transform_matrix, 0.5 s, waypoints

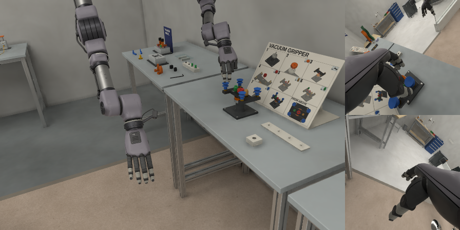R 615 -96 43, 0 0 -100, 100 0 0, 96, tips 15 -12 123, 26 105 124, 5 106 125, -16 106 122, -40 102 103. L 222 356 168, 5 1 -100, -98 19 -5, 65, tips 15 -7 124, 24 -87 125, 5 -87 125, -11 -40 65, -27 -38 59. Base. Camera 1408 -143 640, -87 17 -46, 23 97 -8
right matrix: 0.000 1.000 -0.001 0.615 1.000 0.000 0.000 -0.096 0.000 -0.001 -1.000 0.043; gripper: 0.096; thumb: 0.015 -0.012 0.123; index: 0.026 0.105 0.124; middle: 0.005 0.106 0.125; ring: -0.016 0.106 0.122; little: -0.040 0.102 0.103
left matrix: -0.193 -0.980 0.055 0.222 -0.981 0.194 0.014 0.356 -0.024 -0.051 -0.998 0.168; gripper: 0.065; thumb: 0.015 -0.007 0.124; index: 0.024 -0.087 0.125; middle: 0.005 -0.087 0.125; ring: -0.011 -0.040 0.065; little: -0.027 -0.038 0.059
base: 0.000 0.000 0.000

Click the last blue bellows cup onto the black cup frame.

right matrix: 0.000 1.000 0.000 0.615 1.000 0.000 -0.001 -0.096 -0.001 0.000 -1.000 0.043
left matrix: -0.181 -0.937 0.300 0.262 -0.983 0.159 -0.098 0.296 0.044 -0.312 -0.949 0.229; ring: -0.011 -0.040 0.066; little: -0.027 -0.037 0.058
